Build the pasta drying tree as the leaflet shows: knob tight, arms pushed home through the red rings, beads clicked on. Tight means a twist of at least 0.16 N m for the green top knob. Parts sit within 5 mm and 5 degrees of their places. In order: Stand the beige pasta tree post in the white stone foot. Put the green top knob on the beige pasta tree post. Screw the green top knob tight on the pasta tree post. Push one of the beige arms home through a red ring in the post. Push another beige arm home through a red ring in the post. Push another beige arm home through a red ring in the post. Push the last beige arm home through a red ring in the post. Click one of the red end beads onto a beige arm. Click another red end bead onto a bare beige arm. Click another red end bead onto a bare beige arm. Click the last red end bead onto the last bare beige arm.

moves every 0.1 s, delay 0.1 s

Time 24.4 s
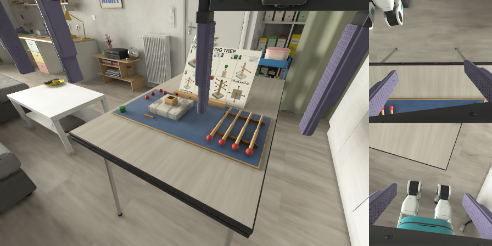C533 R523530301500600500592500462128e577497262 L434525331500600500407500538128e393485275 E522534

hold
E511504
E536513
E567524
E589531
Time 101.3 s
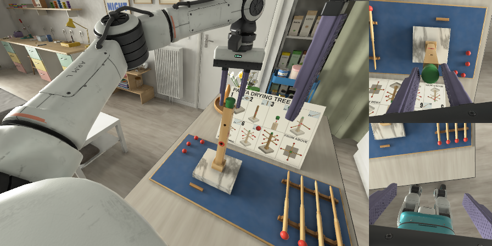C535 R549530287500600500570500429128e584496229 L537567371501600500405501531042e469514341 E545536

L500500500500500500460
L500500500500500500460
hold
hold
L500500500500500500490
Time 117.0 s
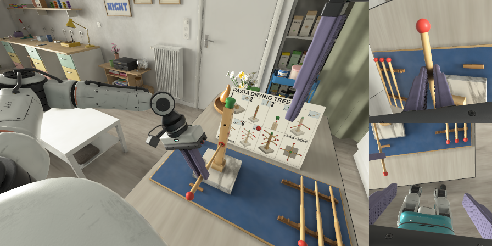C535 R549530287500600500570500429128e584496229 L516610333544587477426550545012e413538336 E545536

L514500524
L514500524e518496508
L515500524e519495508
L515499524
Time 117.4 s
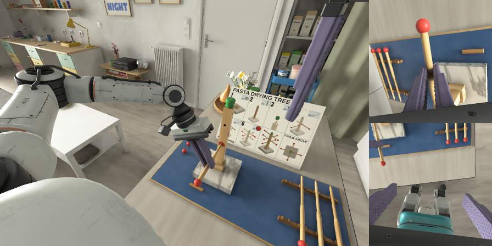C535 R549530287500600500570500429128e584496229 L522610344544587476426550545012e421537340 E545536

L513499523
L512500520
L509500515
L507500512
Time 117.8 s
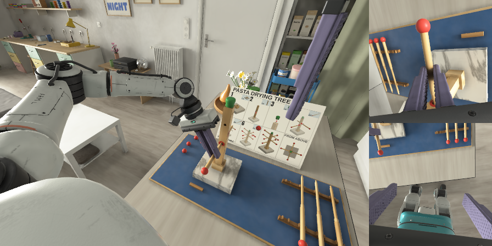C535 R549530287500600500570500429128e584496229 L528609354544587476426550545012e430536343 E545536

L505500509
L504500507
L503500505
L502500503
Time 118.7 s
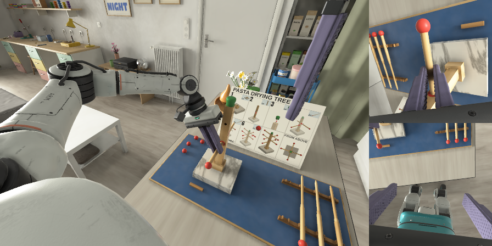C535 R549530287500600500570500429128e584496229 L531609359544587477426550545012e434537344 E545536

hold
hold
hold
hold
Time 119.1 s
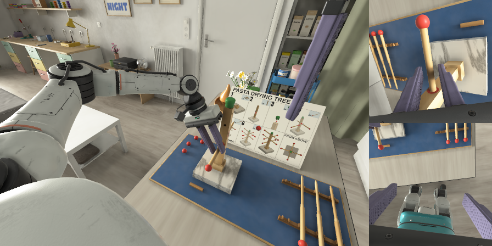C535 R549530287500600500570500429128e584496229 L531609359544587477426550545030e434537344 E545536

hold
hold
hold
hold
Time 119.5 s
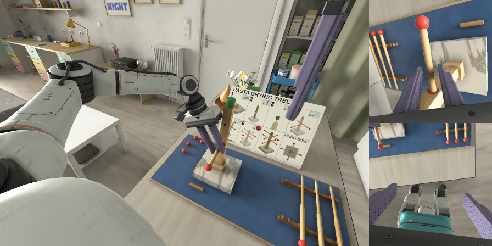C535 R549530287500600500570500429128e584496229 L531609359544587477426550545030e434537344 E545536

hold
hold
hold
hold
R504505497502500499460e507497492 L498497500
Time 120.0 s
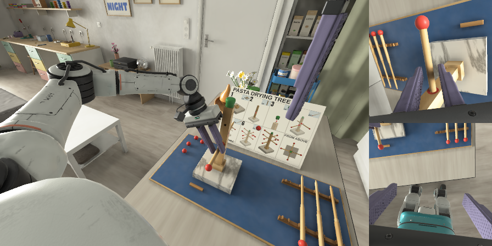C535 R549530287500600500570500429128e584496229 L531609359544587477426550545030e434537344 E545536

R509512494504501498460e514495480 L496493501
R517521489508502497460e522494466 L494486501499500500500
R524529484511503495500e531502457 L492481500
R531533479513503495460e536513454 L496480491
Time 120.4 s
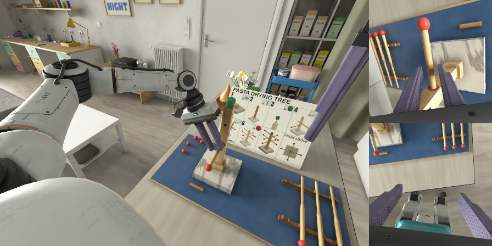C535 R555537283505599509569504428096e590494221 L529605359544587477426550544030e432536344 E545536

R535533478513503494466e535519452 L503482478500500501500
R538530476512503494500e529521450 L513486464501499502500
R540526475511502494500 L521490455502499502500
R543521473509502494500 L529497453501500502500e521490505
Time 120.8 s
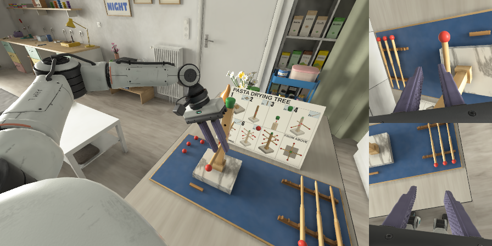C535 R571551273515595529566512426054e605502199 L532598347543588478424548544030e430533343 E545536

R544517471506502495500 L535504456501500502500
R543515469502501497500 L540512463501500502500
R542515467498499498500 L543518468501500502500
R539516464494498499500e498520457 L545522474501499502500e555499502
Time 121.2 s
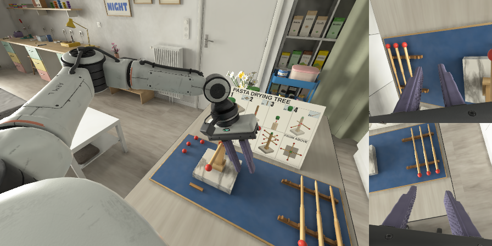C535 R590559260521591536566514426054e611514175 L548601329540590480423544545030e444530346 E545536

R535518461491498500500 L546527479501499502500e555504498
R530520460489498501500 L546530485502500501500e554510494
R524521462488497501500 L546533490501500501500e552514490
R516516472491498501500 L547534494501499501500
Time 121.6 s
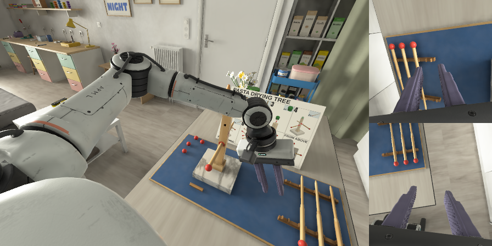C535 R604567242519595524569505428054e609523157 L569613320537591482421541546030e469531345 E545536

R509511483494499501500 L546535496
R504506492 L544534498502500500500
R501501498499500500500 L540532501
L530524502501499500500
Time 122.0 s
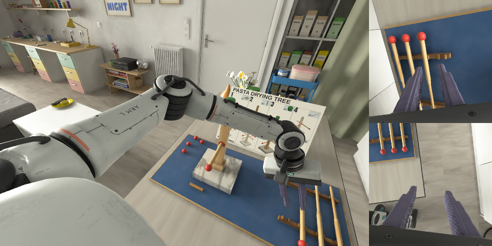C535 R608572235517597517570500429054e608526152 L589628318535592483420538546030e491542336 E545536

L518516502501499500500
L508507502
L502502502
hold
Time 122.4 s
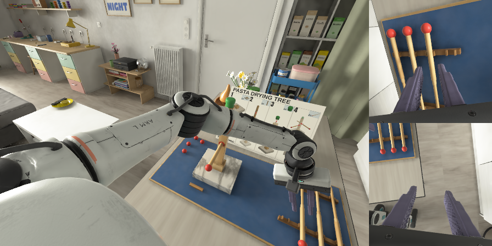C535 R608572235517597517570500429054e608526152 L596634318534593484420538546030e501549329 E545536

hold
hold
hold
L502503500
L503508499
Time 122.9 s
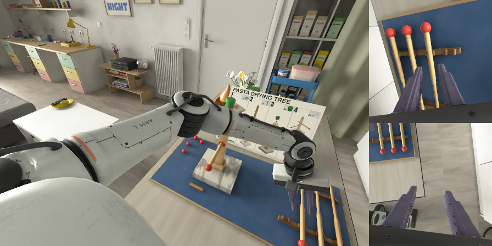C535 R608572236517597517570500429054e608526153 L596634318535593485420538546030e501549330 E545536

L505515498
L507520498
L508522497
L508521497
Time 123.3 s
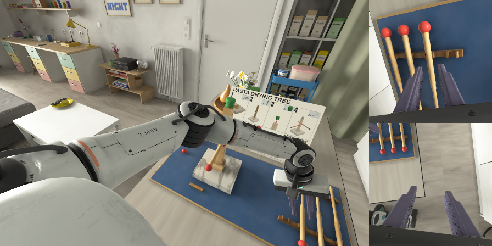C535 R608572236517597517570500429054e608526153 L598642317534593484420538546030e503553326 E545536

L507517497501500500500
L505513497
L503509499
L502505500
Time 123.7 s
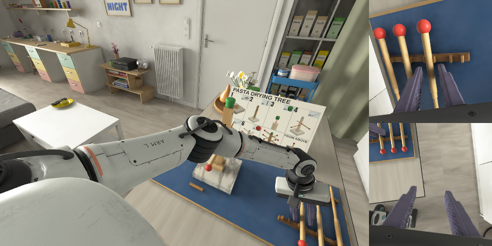C535 R608572236517597517570500429054e608526153 L601649316534593485420537546030e507559321 E545536

Le503498498
hold
L500500501
L500501500500500500470
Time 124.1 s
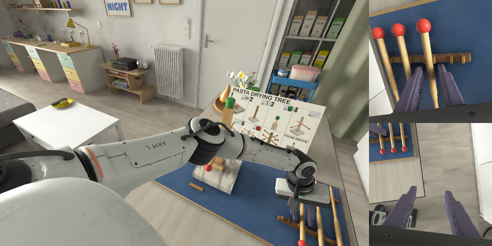C535 R608572236517597517570500429054e608526153 L601650316534593485420537546030e508559319 E545536

hold
L500500500
hold
hold
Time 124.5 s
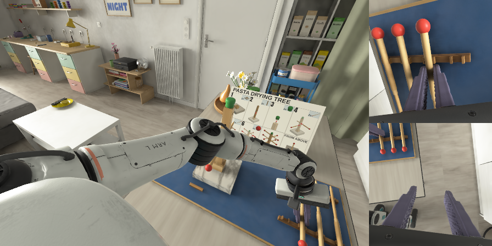C535 R608572236517597517570500429054e608526153 L601650316534593485420537546012e508559319 E545536

hold
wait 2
L500496500
L500491500
L500484501500499500500
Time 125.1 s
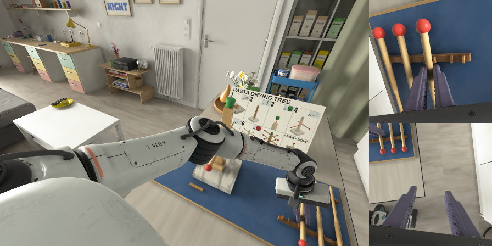C535 R608572236517597517570500429054e608526152 L601649316534593485420537546012e508559320 E545536

L499478501499497501500
L498473505499490503500
L497471510499482504500e499472508
L496468514499475504500
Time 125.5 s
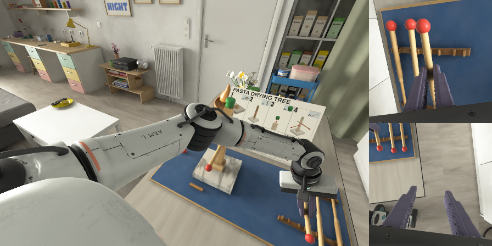C535 R608572236517597517570500429054e608526152 L601638318534593488414536536012e507553323 E545536

L495465518499471505500
L493463521500469504500
L493462522500469503500
L492462523499469502500
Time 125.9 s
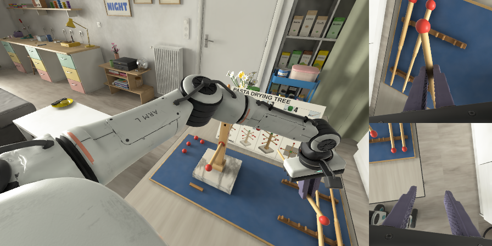C535 R608572236517597517570500429054e608526153 L598622326530595503405531495012e506538326 E545536

L492464523499469502500e498473498
L492468521500469502500e503476494
L493472518500468502500e506481491
L493477516500468502500e508486489
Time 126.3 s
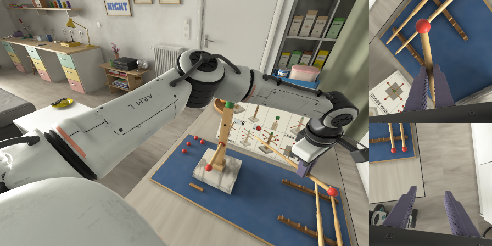C535 R608572236517597517570500429054e608526153 L595607336523596515418528450012e505527325 E545536

L492482513500470502500e508490489
L490487511501474502500e507493491
L489491509501479502500e504495494
L490495507500487501500e500496499
